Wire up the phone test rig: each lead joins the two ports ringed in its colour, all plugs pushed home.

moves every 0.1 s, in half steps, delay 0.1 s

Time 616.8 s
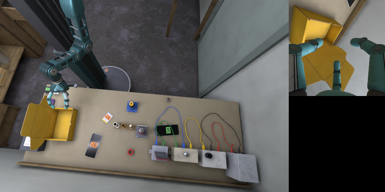C572 R371718310492558419495419442072t500456652i538522652m462522653e407692400

hold
R504502500 B500500500
R496508498504500500500
R486518498510500500500
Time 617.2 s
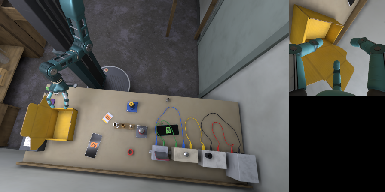C572 R371719310492559419496419441072t500456652i538522652m462522653e405692400

R476534497518498497500
R472550495524498497500
R470558493526498499500
R470560495528498499500
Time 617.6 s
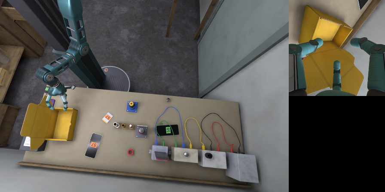C572 R365728309494569428495428431072t500456652i538522652m462522653e402690395

R474562495530498497500
R478564497530498497500
R486562498526498497500
R496558498522500497500
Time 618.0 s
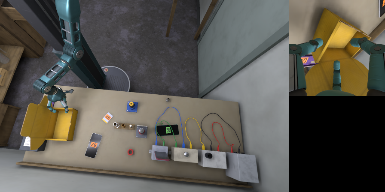C572 R360742308496583444496444417072t500456652i538522652m462522653e395685384

R502548498514502500500
R502534500
R500516502502500500500
R500504502
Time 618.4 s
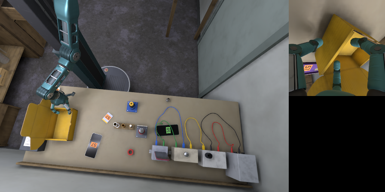C572 R360751308497587452495451413072t500456652i538522652m462522653e393682378

hold
hold
Rt500503500i498499500m503498500
Rt500505500i496498500m505497500
Ri496498500
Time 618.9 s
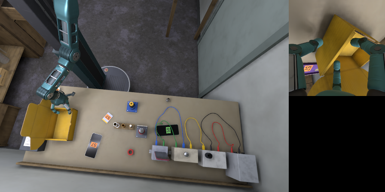C572 R360751309497588452495452413071t500456652i538522652m463522653e393682378

Rt500505500i496497500m505497500
Rt500505500i496497500m505497500
Rt500505500i496497500m505497500
Rt500505500i496497500m505497500
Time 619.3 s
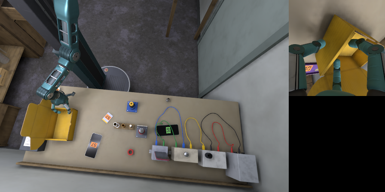C572 R360751309497588452495452413058t500463652i533519653m469518653e393682378

Rt500505500i496497500m505497500
Rt500505500i496497500m505497500
Rt500505500i496497500m505497500
Rt500505500i496497500m505497500
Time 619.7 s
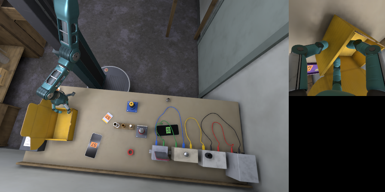C572 R360751309497588452495452413045t500469652i528516652m475515653e393682378

Rt500505500i496497500m505497500
Rt500505500i496497500m505497500
Rt500505500i496497500m505497500
Rt500505500i496497500m505497500
